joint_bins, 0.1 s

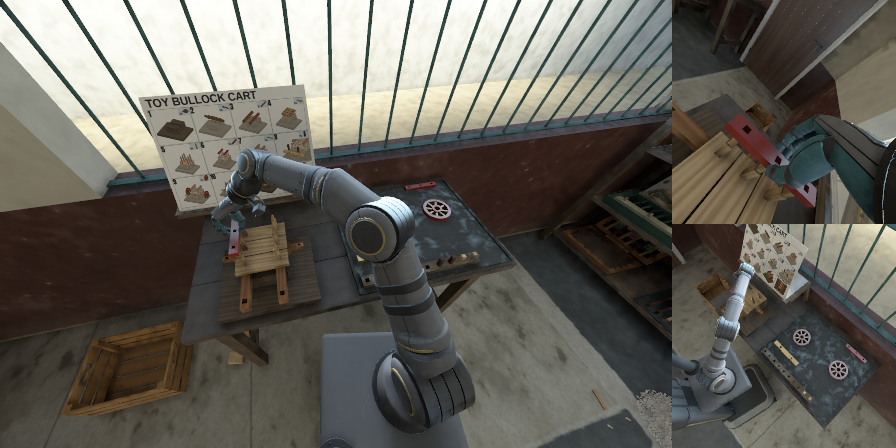R joints -18 42 38 64 8 59 -61, 407 423 972, 0 1 -100, -20 98 1, 17, tips 13 23 104, 18 53 105, 4 53 105. Torso joints 479. Base. Camera 17 157 1448, 65 -2 -76, -3 -100 0

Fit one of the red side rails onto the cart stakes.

128 129 128 129 128 128 128 8 128 128 128 128 128 128 128 128 128 128 128 128 128
